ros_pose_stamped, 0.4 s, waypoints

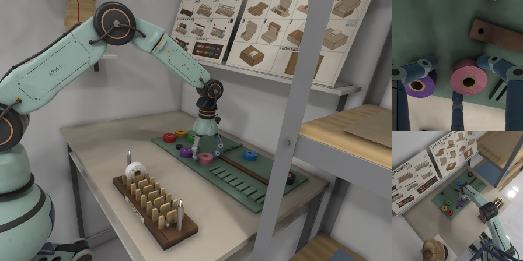R 535 -130 30, 0 0 -100, -20 -98 0, 65, tips 0 -40 147, 35 20 147, -35 20 146. Base. Camera -11 -727 450, 60 71 -37, 78 -62 8
pose: {position: {x: 0.5353, y: -0.1302, z: 0.0304}, orientation: {x: 0.995, y: -0.098, z: 0.002, w: 0.002}}
gripper: {position: 0.0650}
thumb: {thumb_x: 0.0000, thumb_y: -0.0401, thumb_z: 0.1465}
index: {index_x: 0.0353, index_y: 0.0199, index_z: 0.1466}
middle: {middle_x: -0.0354, middle_y: 0.0204, middle_z: 0.1464}
base: {forward: 0.0000, left: 0.0000, turn_left: 0.000}

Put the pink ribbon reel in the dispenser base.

pose: {position: {x: 0.5354, y: -0.1302, z: 0.0279}, orientation: {x: 0.996, y: -0.094, z: 0.002, w: -0.004}}
gripper: {position: 0.0238}
thumb: {thumb_x: 0.0000, thumb_y: -0.0205, thumb_z: 0.1406}
index: {index_x: 0.0105, index_y: 0.0063, index_z: 0.1376}
middle: {middle_x: -0.0108, middle_y: 0.0059, middle_z: 0.1374}
base: {forward: -0.0001, left: -0.0001, turn_left: 0.000}
